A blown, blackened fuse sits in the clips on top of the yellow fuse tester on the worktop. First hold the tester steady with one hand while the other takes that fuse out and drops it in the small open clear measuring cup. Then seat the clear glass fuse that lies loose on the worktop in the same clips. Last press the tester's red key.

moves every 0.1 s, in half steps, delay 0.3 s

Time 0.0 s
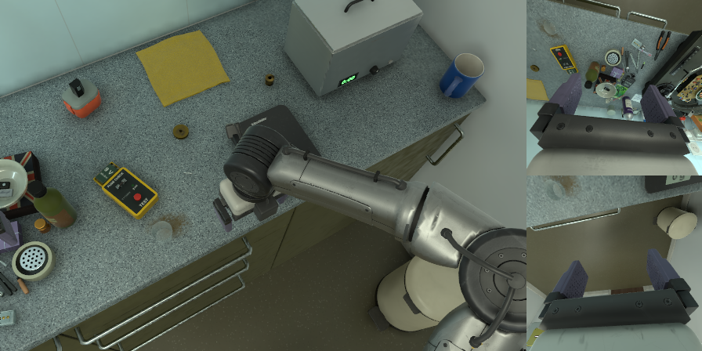C564 R510680320500600500586500550094e575610276 L413657293500600500414500449094e380623220

hold
B500497500
B500488500
B500475500
B500463500
B500452499
B500445499
B500440500
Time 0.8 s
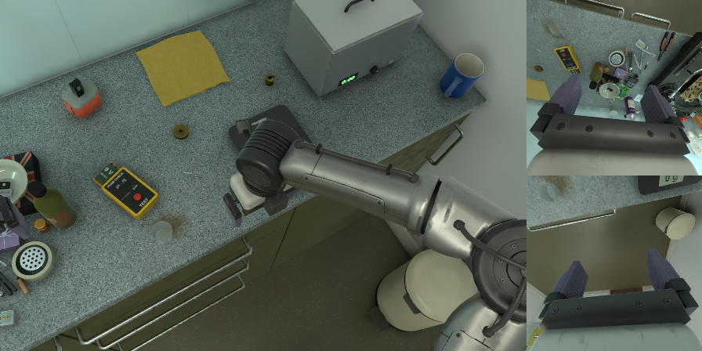C564 R516680324500600500586500551094e580610279 L419656297500600500414500449094e384623222

B499437500
B499436499
B500439499
B501444500
B500451500
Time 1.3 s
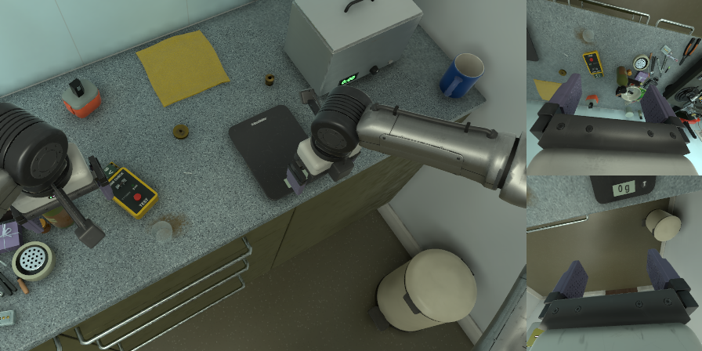C564 R544680339500600500586500550094e606610294 L447657313500600500414500450094e411623237

B499460500
B500470500
B501482500
hold
hold
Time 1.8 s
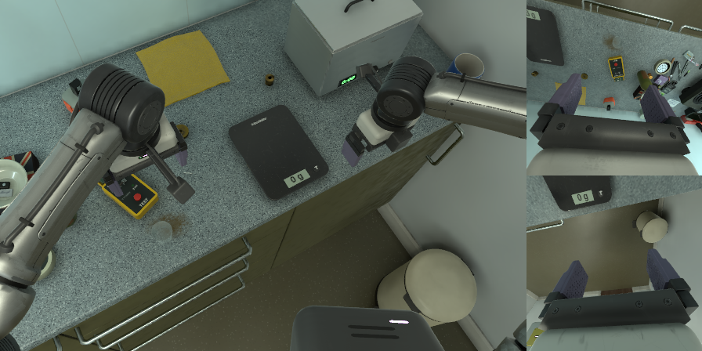C564 R569680354500600500586500550094e634610310 L472657327500600500414500450094e438623254

B499500500
R503498501
R511498503
R518498503503502501500
R530496504503504501500
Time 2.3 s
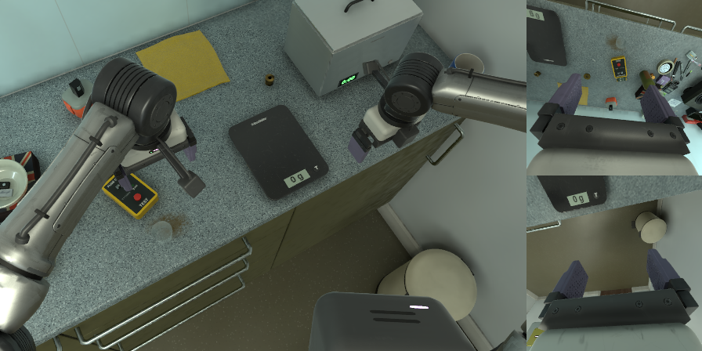C564 R571680354500600500586500550094e636610311 L473657328500600500414500450094e440623254

R541494507504506500500
R549494509504506500500
R559496506505506501500
R564500503505506501500e554526469
R564506500505506501500e555530467
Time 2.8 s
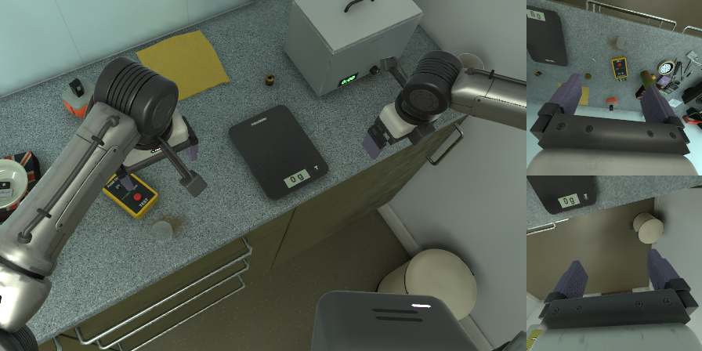C564 R578679356500600503588499547094e641612308 L473657328500600500414500450094e440623255

R564510498505506504500e556542468
R560518496503506505500
R553526493503504505500
R542532492503502505500
R529538490504498507500
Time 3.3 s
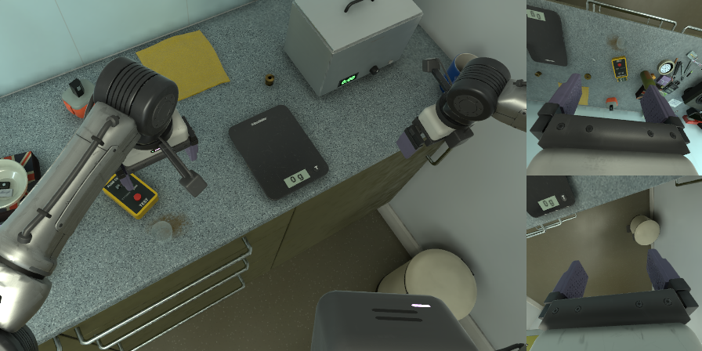C564 R597681356496600508591500542094e659624298 L473656328500600500414500450094e440623255

R513542490502496508500e532586487
R497544490502494508500e517586497
R480544493502490508500e507602505 Le501500502
R465542495505486509500e495608512 Le500502500
R451538495505486509500e485594518 L498500501
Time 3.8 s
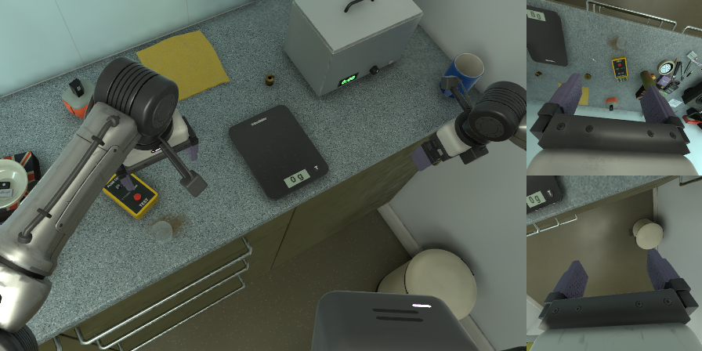C564 R603691354489599510590506544094e669646294 L473656328500600500414500450094e440623255

R433528499508482507500e469584531
R426522499508480507500e463576532
R423514498508480507500e456560536
R420506497510480506500e452554537
R420498497512480505500e450544538
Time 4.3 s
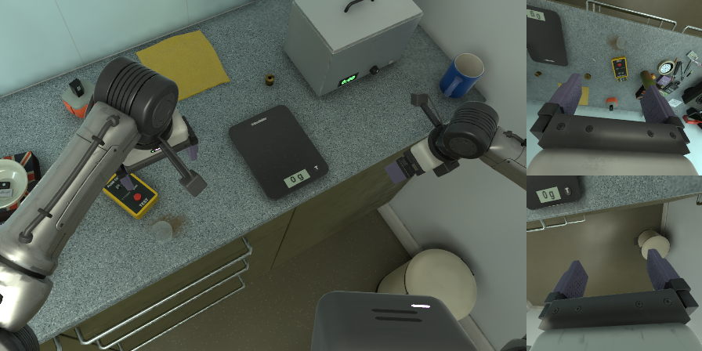C564 R591700353481597513583509556094e665667298 L473657328500600500414500450094e440623255

R422494496511482503500e450532538
R428490495511482503500e451526535
R434486494511484503500e455520530
R443486493510486501500e460514527
R453486494509488500500e467508523
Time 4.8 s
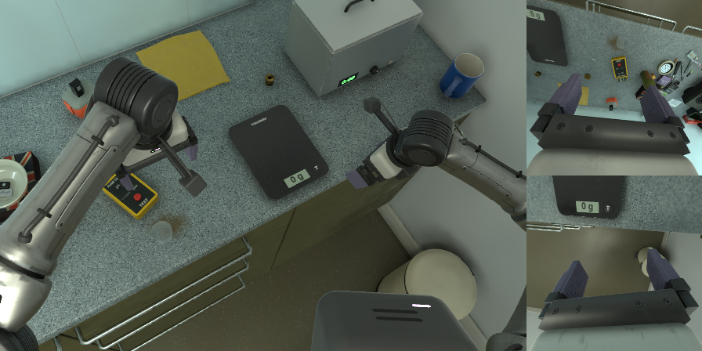C564 R567699352473595519569505572094e650682310 L473657328500600500414500450094e440623255

R466488496507492501500
R477492497505494501500
R489496497
hold
hold
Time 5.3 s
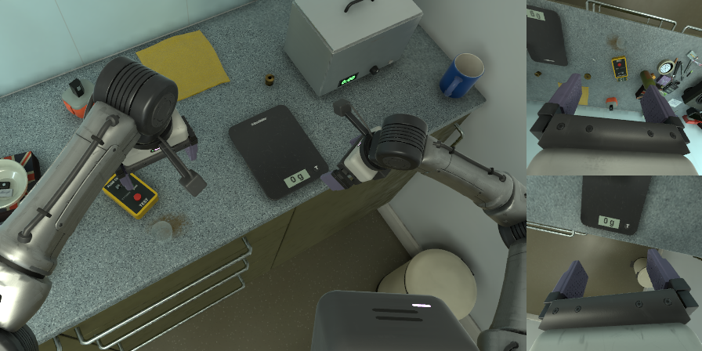C564 R556696350471593523562500578094e642684315 L473657328500600500414500450094e440623255

R486502499 L499506503497494499500
R468504495 L495514507496486498495
R442508491 L489526513493474495500
R420510488 L486536520488462491491
R402512485 L482544524486452487500
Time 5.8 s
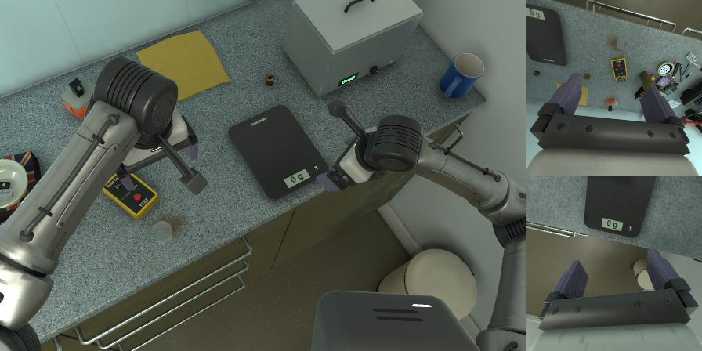C564 R553696350470593523562500579094e640685316 L473657329501600499415500447094e440623255

R394512484 L479548528488448486496
R393514482 L479552528488446484500
R393514482 L477552529490446483496e506540515
R392514483 L477552529492446482500e503536510
R392512483 L476550530494446481496
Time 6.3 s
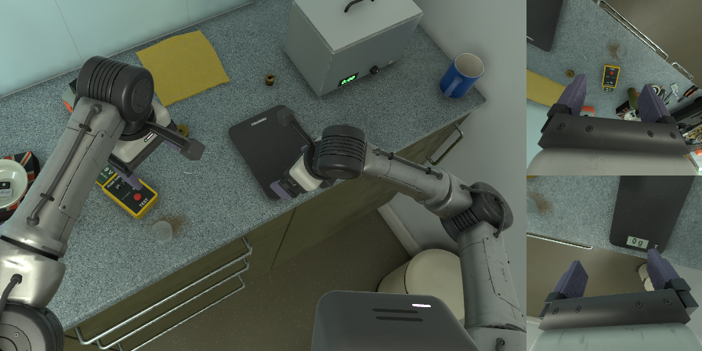C564 R526700346471593523562500579094e613693325 L468670336516598490448500415081e443634261

R393512482 L474550531496446481500
R393512482 L474552531498446480496
R392514483 L473552529501446481500
R392514483 L470552528503446480495
R393516485 L470550528505446481500
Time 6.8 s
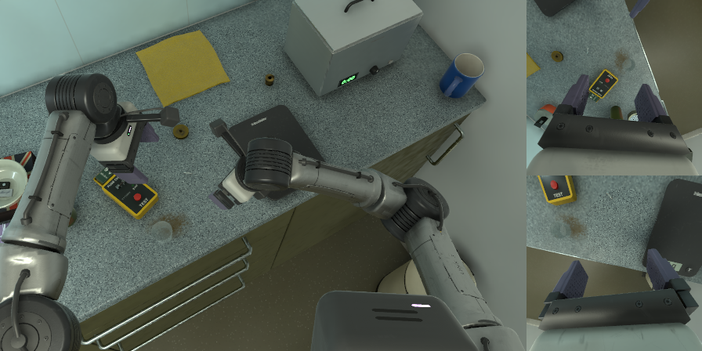C564 R500703341471593523562500579094e590695326 L462683343535594496491499400069e444643263

R395522486 L470552528507446480497
R401538492 L468552529510446481500e463532475
R410554500 L467552528511446482497e463532471
R437570511 L469548527514446485500e459536468
R462576517 L468548525514446485500e462536466
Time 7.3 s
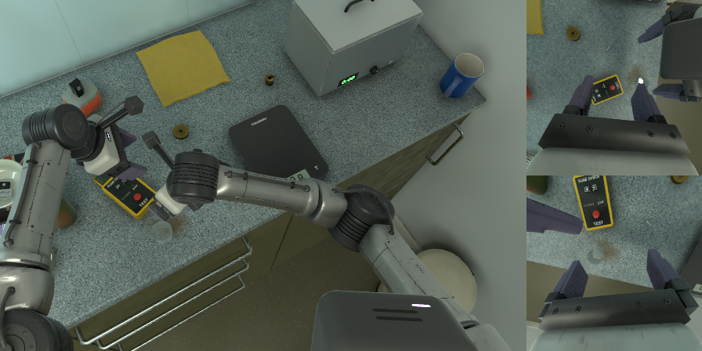C564 R471708337471593523562500579094e563694322 L454697351548585521542499409061e438655260

R481564515 L470546524515450487500e470532471
R490538510 L472540520515458489500e477524476
R497520506 L480528514510470494500
L489516509507480496500
R501502502 L496508505
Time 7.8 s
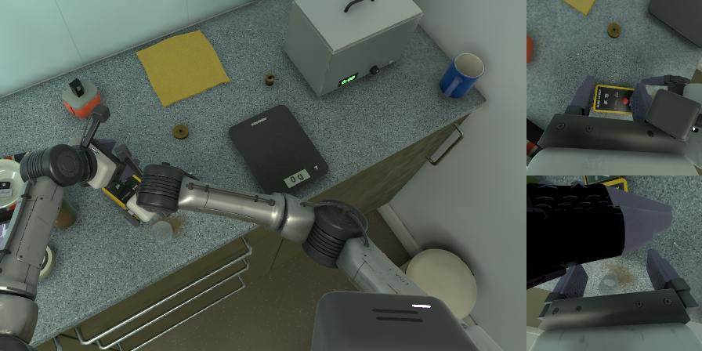C564 R457725340471593523562500579094e550697314 L444711358540573556582499443058e428665252

L498502501
hold
hold
R496510505
R491520508500500500493
R487532510
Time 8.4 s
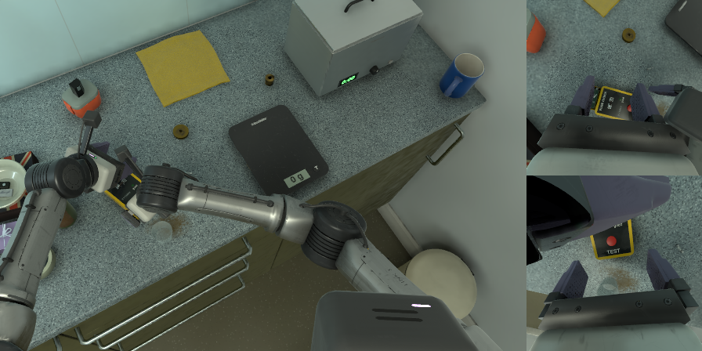C564 R457726340470593523562500579094e550697314 L443713359536571561587500450058e427666251

R486538508500500500490
R491536505
R498526504
R499514503
hold
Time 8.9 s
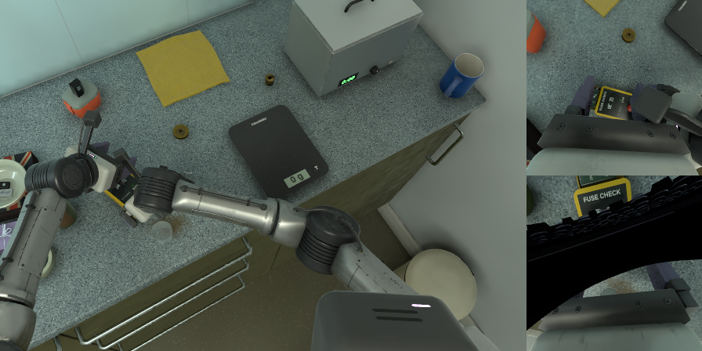C564 R454735342471593523562500579085e547699311 L443713359536571561587500450058e427666251

hold
R499500498500500500479
hold
hold
hold
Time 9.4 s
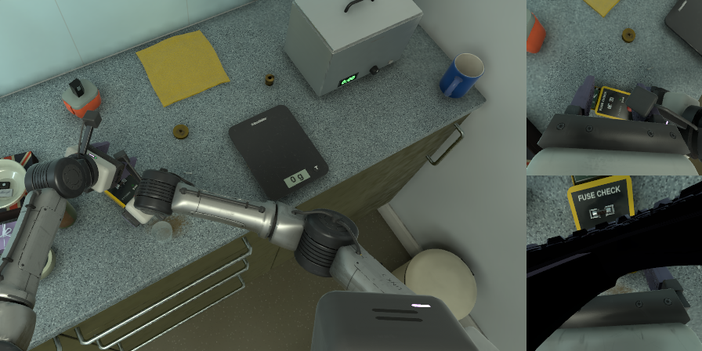C564 R454737342471593523562500579075e546699311 L443713359536571561587500450058e427666251

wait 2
R504500507500492500490
R508500514500484500500 L500502500500498500494
R510500522500478500500 L501508502500494500500
R512500525500472500500e516488516 L500516500500490500484
R515500526500470500500e517486518 L502524499500484500500
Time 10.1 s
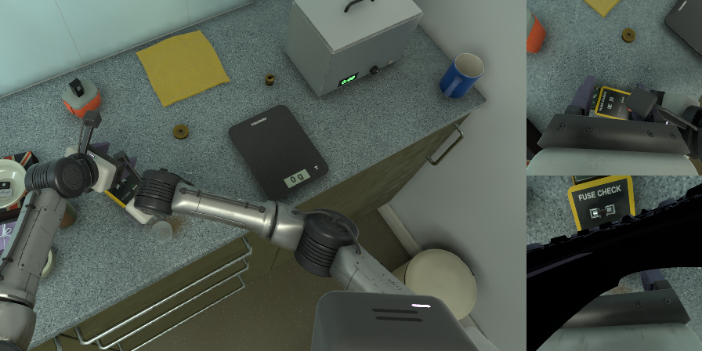C564 R454737343470593523560500580070e547699311 L443713359536571561587500450058e427666251

R515500526500472500500 L502530499500482500476
R512500521500476500500 L503532501501482502500
R509500516501482502500 L502530499500484500486
R505500509501490502500 L502528499500488500500
L500526500500492500496
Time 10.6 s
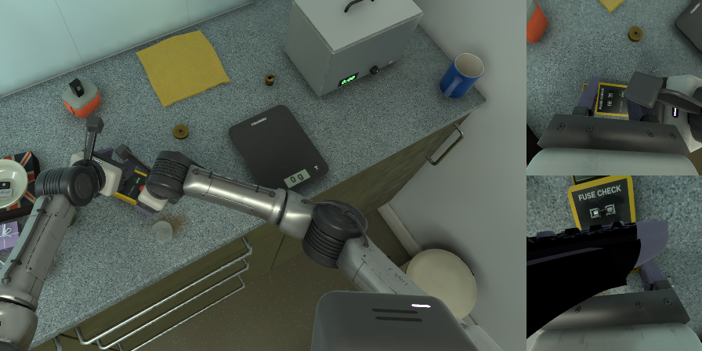C564 R458737349465593513535500594069e551696315 L443719359527571565592500461037e426666250

R499500503500500500500 L500522500500494500500
L498518501
L498510501
L500504500
hold
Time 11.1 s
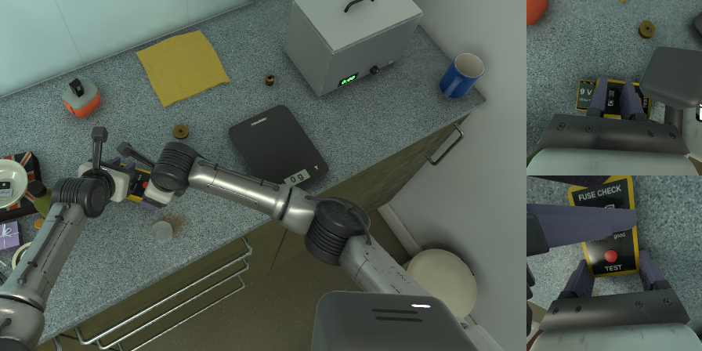C564 R459737351464593511529500596069e551696316 L444726359522571567595500470024e427667251

hold
L500506500500498500493
L500512500500498500490
L500514500
L500512500
hold
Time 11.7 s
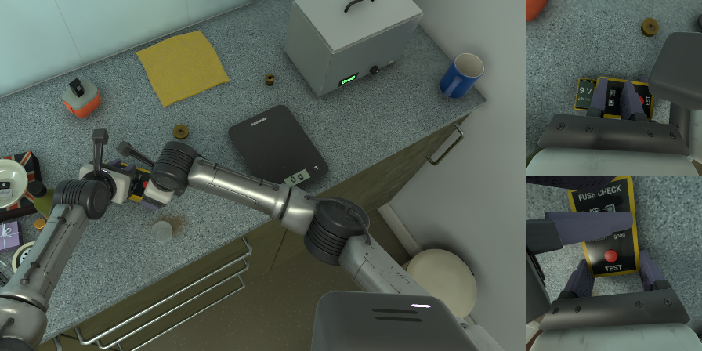C564 R459737351465593511529500596069e551696316 L443728359521571568596500471024e427668251

hold
L501500502500500500486
hold
L500500500
hold
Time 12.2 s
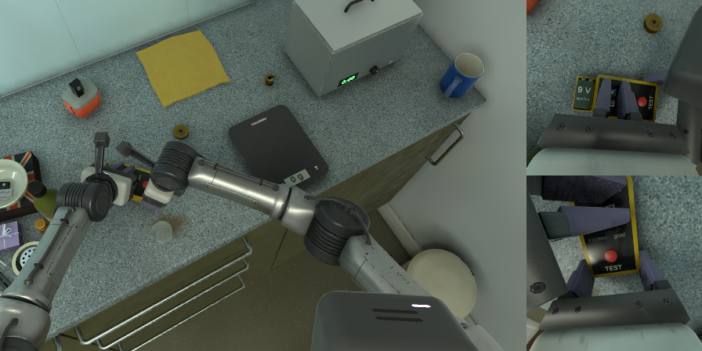C564 R459737351465593511529500596069e551696316 L443730359521571568596500471010e428670251

hold
hold
L500490500
L501480497
L500474491500504500500
L497470479502508499500
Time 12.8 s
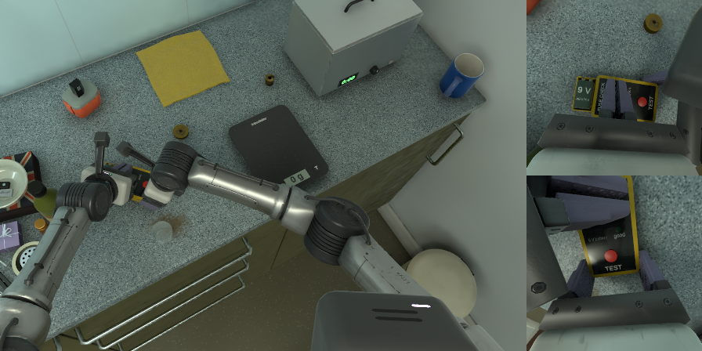C564 R459737351465593511529500596069e551696316 L443730359521571568596500471004e428670251

L498464455503518498500e455478457
L503462432505528497500
R499500498 L511474413507534496500
L522488405510536494500
L540500404511534491500
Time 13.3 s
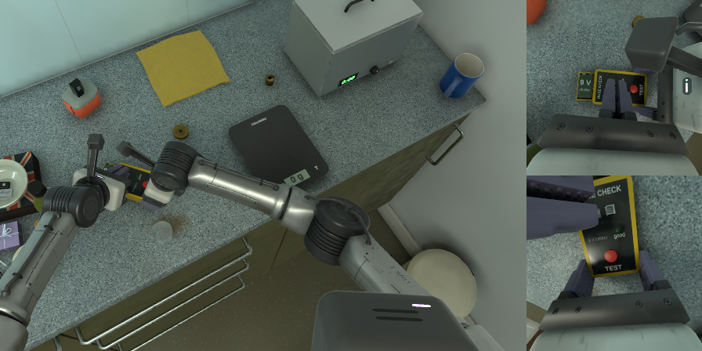C564 R459737351465593511529500596069e551696316 L443721350530569566591500459004e418664242

L556504413514532488500
L572508432515524487500e480540449
L577514449515518487500e492536470
L568520473512512489500
L547524494508506491500
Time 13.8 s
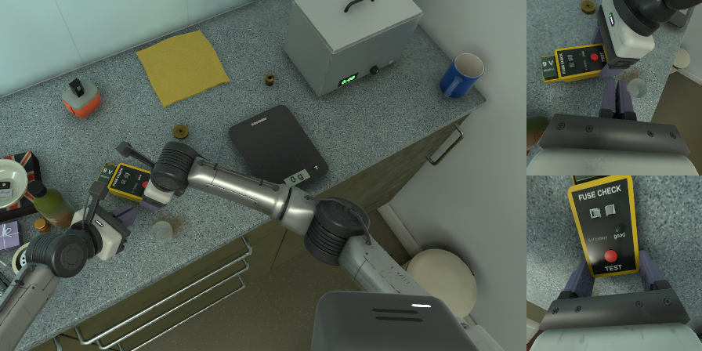C564 R459737351465593511529500596069e551696316 L453719328551559562577500436004e408671225

L528524509
L513520515
L504510511
hold
hold
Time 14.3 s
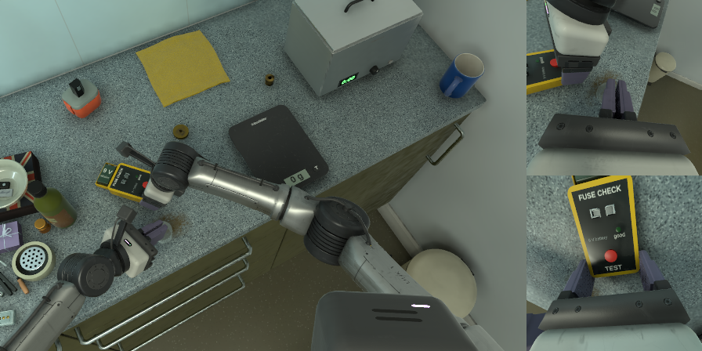C564 R459737351464593511529500596069e551696316 L467725325560550563572500431004e409680222

hold
L500502500500500500519
hold
L500500500
hold
hold
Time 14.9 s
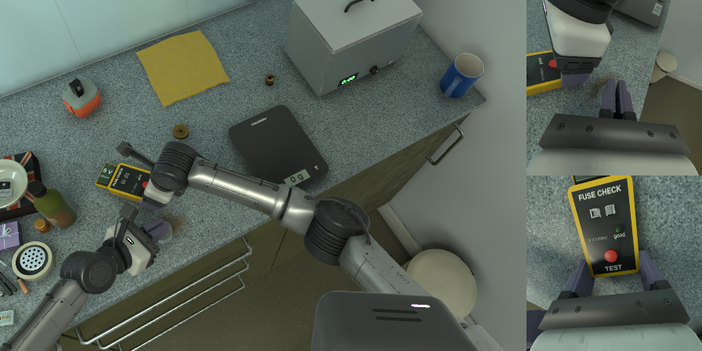C564 R459737351465593511529500596069e551696316 L467726326560550563572500431004e410681224

hold
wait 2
R500500500500500500519 L495492496
L491482492500502500500
L479472484498504504500
L469464478493508508503
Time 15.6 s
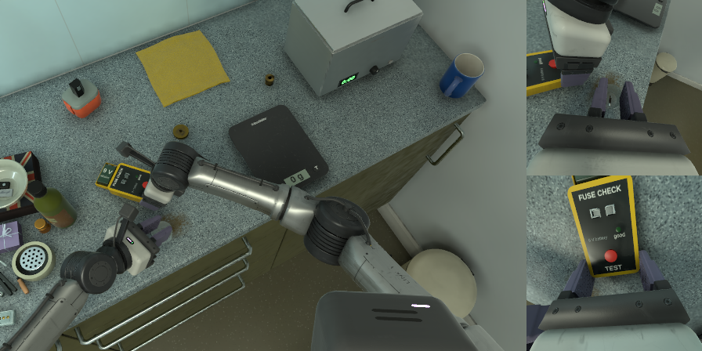C564 R459737351465593511529500596069e551696316 L467726326560550563572500431023e410681224

L455462477486514515500
R500498500 L445468476478520522505
R500486500 L440470476478524526500
R501470502 L441472474479524528500e495446507
R503444501 L444474474481522527500
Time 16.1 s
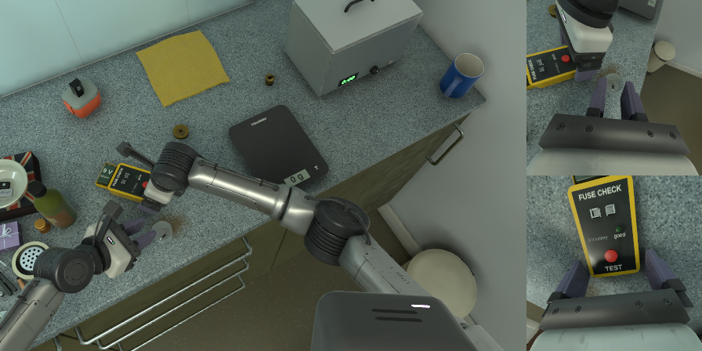C564 R459737351464593511529500596088e551696316 L459717321560560554567500425028e406674220

R504424500 L449476479484520525500
R510414497 L463484484488516519500
R511414496 L478490490491510512503
R511434496 L490496494
R508460498
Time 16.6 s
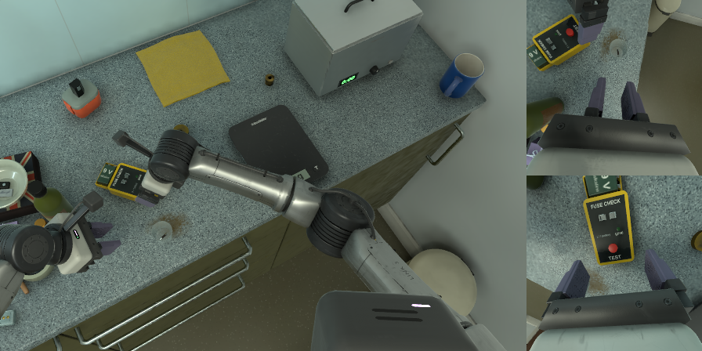C564 R459723351464593511529500596088e552692318 L444710314552580530550500413028e405662220

R503484498
R500494500
hold
hold
hold
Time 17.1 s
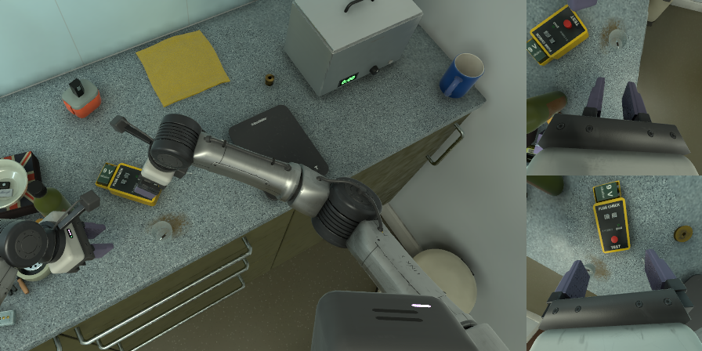C564 R462710350465593511529500596088e554686321 L442709313550583526548500412031e405659221

hold
B500500497
B500500487
R502500499 B500500472
R503500501 L503500501 B500500458
B500500446
B500500437
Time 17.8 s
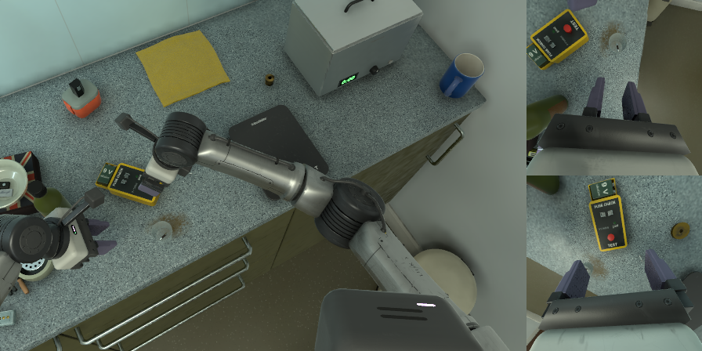C564 R465710352465593512532500595088e556686321 L444709315550583525545500411031e405659223

B500500431
B500500428
B500500428
B500500432
B500500439
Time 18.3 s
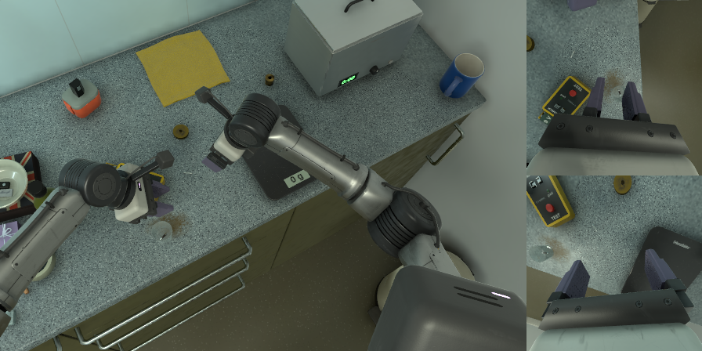C564 R506710368469593521555500584088e587686315 L476709338555583511521499402031e415659260

B500500448
B500500459
B500500473
B500500488
hold
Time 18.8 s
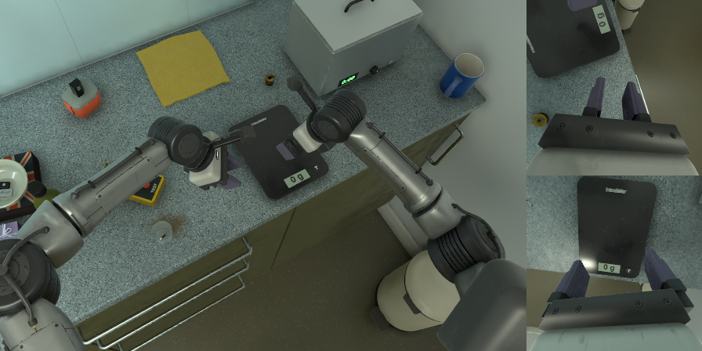C564 R542710373474593527571500570088e610686303 L507709349556583499500499400031e431659286

hold
hold
hold
L493504504
L482508508501500502500
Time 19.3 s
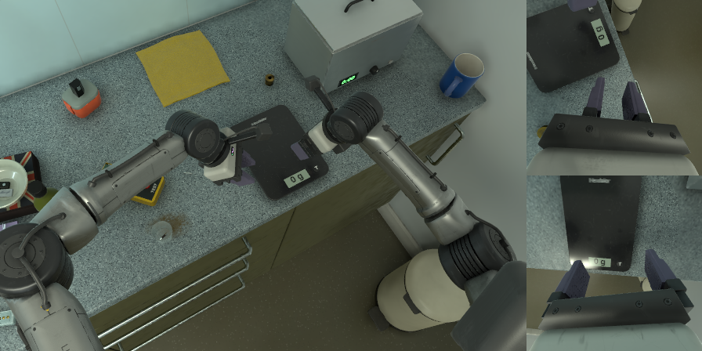C564 R546710373475593527573500568088e612686302 L510709350556583498498500400031e432659289

L463516516500500504500
L448522523500502504500
L433528529500502504500
L427534533499502507500
L425540534500502509500
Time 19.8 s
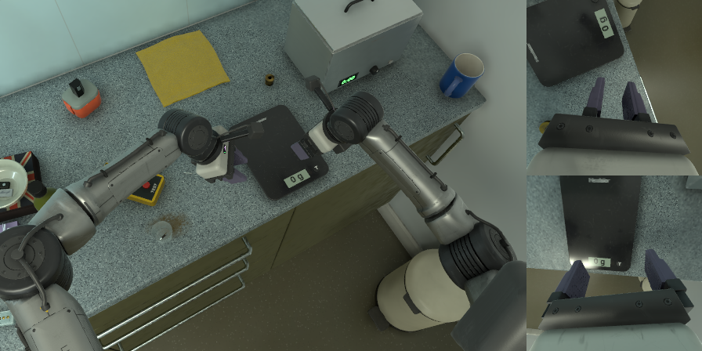C564 R546710373475593527573500568088e612686302 L503713353554584498497500400031e431661288

L428546532502502508500
L441548526501502506500e510516506
L458548519500502504500e514514508
L473538513500500504500
L485524506500500504500
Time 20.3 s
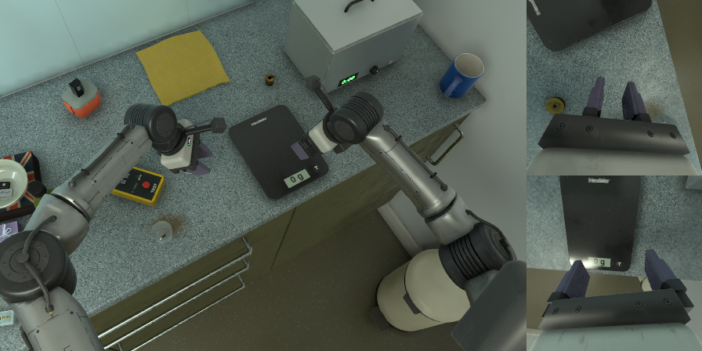C564 R546710373475593527573500568088e612686302 L484724362549587497495500400031e432666288

L492512502
hold
L500500500
hold
hold
